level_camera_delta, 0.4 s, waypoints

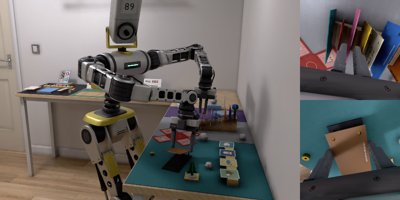R 130 465 1073, -12 96 -24, 89 0 -46, 69. L 281 414 1442, -5 100 1, 97 5 -22, 14. Base. Camera 512, 0 24 97, 100 0 0

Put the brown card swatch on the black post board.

R501507502502500499492 L500510500 B500500500
